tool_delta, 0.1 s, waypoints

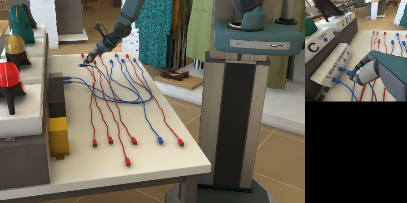R -287 528 1575, -61 68 -41, -27 30 91, 1, tips 16 36 124, 16 58 125, 7 45 63. Base. Camera 628, 1 41 91, 100 -2 0

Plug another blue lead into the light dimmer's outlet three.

R500555512499500500499t501513495i502486495m500499501 B500500501
